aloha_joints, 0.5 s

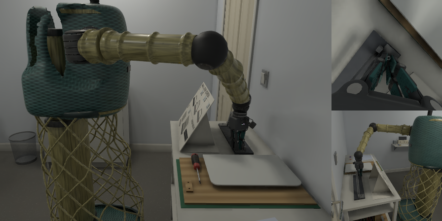R joints 93 25 58 95 91 60 127, 735 -41 30, -1 -1 -100, -85 -53 1, 10. Torso joints 771. Base. Camera 515 -1235 568, -10 95 -30, 99 11 1
[1.629, 0.433, 1.013, 1.658, 1.585, 1.045, 2.216, 0.09, 0.771, 0.000, 0.000, 0.000]

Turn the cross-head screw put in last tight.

[1.631, 0.425, 1.010, 1.649, 1.585, 1.040, 2.478, 0.00, 0.771, 0.000, 0.000, 0.000]
